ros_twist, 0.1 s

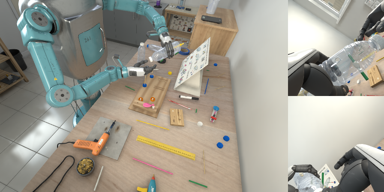R 489 9 1016, 41 91 7, 91 -42 6, 32, tips 15 15 124, 15 81 125, 6 43 75. L 570 120 1027, 44 -25 -87, -45 77 -45, 23, tips 19 -27 124, 21 -66 125, 4 -63 124. Base. Camera 666 -668 1471, -19 67 -72, 94 34 7

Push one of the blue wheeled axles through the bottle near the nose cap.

right_twist: {linear: {x: -0.015, y: -0.005, z: -0.042}, angular: {x: 0.05, y: -0.16, z: 0.67}}
right_gripper: {position: 0.028}
right_thumb: {thumb_x: 0.000, thumb_y: 0.030, thumb_z: 0.000}
right_index: {index_x: 0.000, index_y: -0.046, index_z: -0.001}
right_middle: {middle_x: 0.000, middle_y: 0.000, middle_z: -0.020}
left_twist: {linear: {x: -0.075, y: -0.013, z: 0.031}, angular: {x: -0.01, y: -0.63, z: -0.33}}
left_gripper: {position: 0.007}
left_thumb: {thumb_x: 0.000, thumb_y: 0.000, thumb_z: 0.000}
left_index: {index_x: 0.000, index_y: 0.000, index_z: 0.000}
left_middle: {middle_x: 0.000, middle_y: 0.000, middle_z: 0.000}
cmd_vel: {linear: {x: 0.000, y: 0.000}, angular: {z: 0.00}}
